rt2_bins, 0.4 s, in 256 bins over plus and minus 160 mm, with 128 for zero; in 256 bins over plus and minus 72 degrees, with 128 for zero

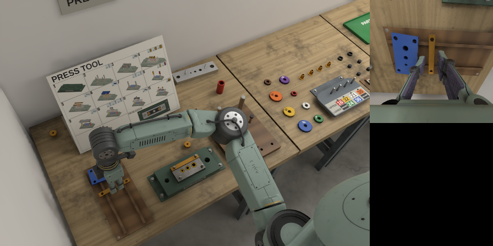R 711 224 911, 0 0 -100, -99 12 0, 28. Base. Camera 250 397 1931, 40 -41 -82, -65 -76 6

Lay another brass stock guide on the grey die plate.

0 128 129 113 128 128 127 195 128 128 128
